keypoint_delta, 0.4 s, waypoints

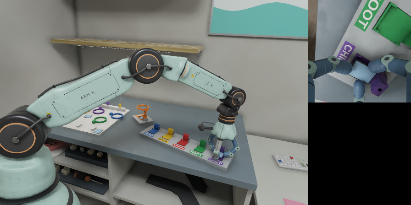R 281 462 647, -4 100 -7, 56 8 82, 30, tips 0 -21 131, 21 11 131, -20 11 131. Base. Camera 487, 1 35 94, 100 -4 0

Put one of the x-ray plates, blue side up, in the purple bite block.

R501506502508502510493500488t500500500i497499499m503499499 B501500500
